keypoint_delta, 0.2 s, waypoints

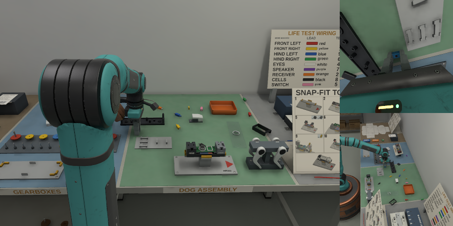R -138 600 922, 0 100 0, -7 0 -100, 19. Camera 616, 0 48 87, 100 0 0

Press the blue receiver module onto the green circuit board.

R500500500500500495500500504
